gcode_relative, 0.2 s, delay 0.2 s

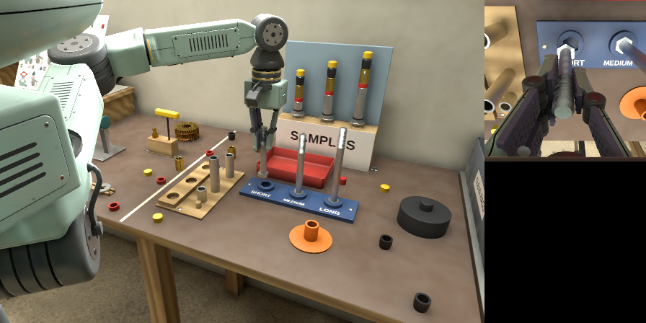R 752 -46 898, -1 1 -100, 1 -100 -1, 14. Base. Camera 66 -329 1236, 79 39 -47, 44 -90 -1

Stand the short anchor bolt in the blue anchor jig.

G91 G1 X0.0 Y0.0 Z0.0 A0.0 B0.0 C0.0 S0.0
